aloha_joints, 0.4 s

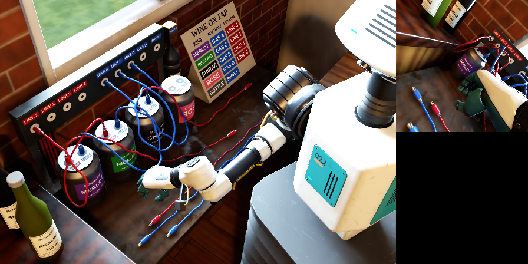R joints -35 23 118 -32 -61 72, 266 -412 121, 11 -23 -97, 69 -69 24, 23, tips 16 28 124, 21 65 125, 4 65 125, -12 66 122, -28 68 109. Torso joints 452. Base. Camera 542 307 1187, -36 -59 -72, -86 51 1
[-0.618, 0.404, 2.051, -0.555, -1.068, 1.264, 0.24, 0.016, 0.028, 0.124, 0.021, 0.065, 0.125, 0.004, 0.065, 0.125, -0.012, 0.066, 0.122, -0.028, 0.068, 0.109, 0.452, 0.000, 0.000, 0.000]

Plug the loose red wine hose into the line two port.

[-0.600, 0.398, 2.044, -0.426, -1.199, 1.455, 0.23, 0.016, 0.028, 0.124, 0.021, 0.065, 0.125, 0.004, 0.066, 0.125, -0.012, 0.067, 0.121, -0.028, 0.068, 0.109, 0.452, 0.000, 0.000, 0.000]
